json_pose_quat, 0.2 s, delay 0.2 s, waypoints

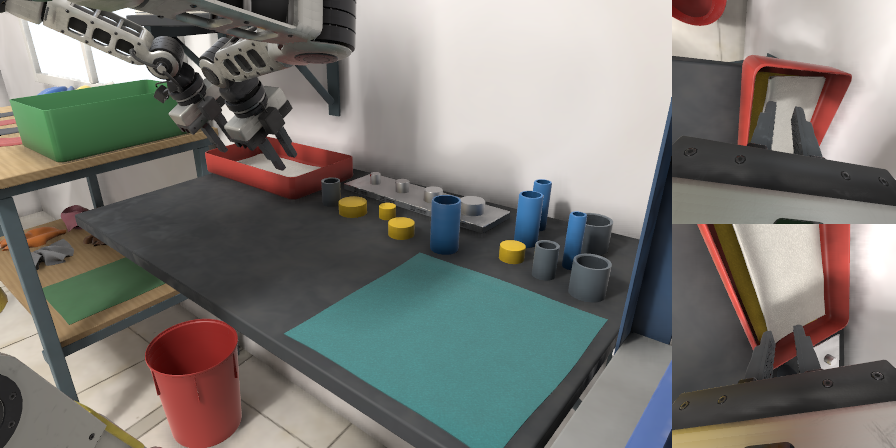R 564 -93 68, 48 -16 -86, 82 -28 50, 24. L 626 88 69, 48 -16 -86, 82 -28 51, 20. Base. Camera -208 -585 335, 81 41 -41, 43 -90 -4
{"right": {"position": [0.564, -0.093, 0.068], "rotation": [0.211, 0.785, 0.563, 0.152], "gripper": 0.024}, "left": {"position": [0.626, 0.088, 0.069], "rotation": [0.212, 0.784, 0.562, 0.153], "gripper": 0.020}, "base": [0.000, 0.000, 0.000]}

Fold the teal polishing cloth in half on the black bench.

{"right": {"position": [0.547, -0.086, 0.081], "rotation": [0.218, 0.783, 0.561, 0.157], "gripper": 0.028}, "left": {"position": [0.608, 0.094, 0.082], "rotation": [0.218, 0.783, 0.561, 0.158], "gripper": 0.024}, "base": [-0.001, 0.000, 0.000]}
